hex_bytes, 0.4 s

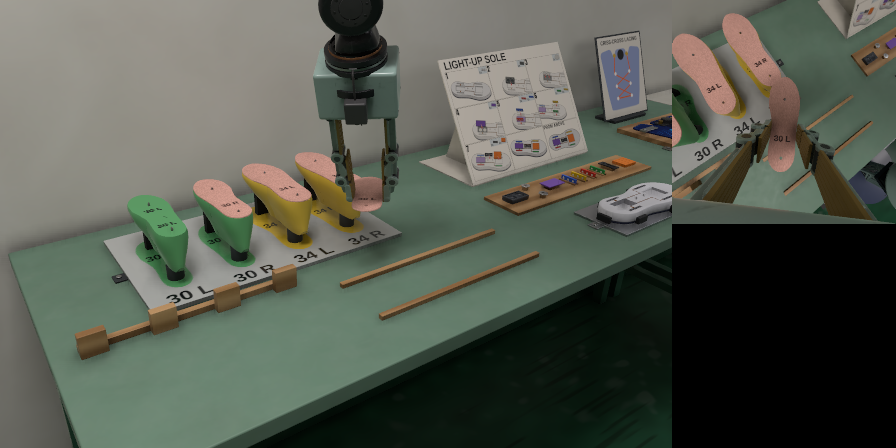R 55 414 968, 11 95 31, 99 -6 -15, 49. Camera 570, 0 45 89, 100 0 0

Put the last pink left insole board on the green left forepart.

7303537618EB82B5B9C6D
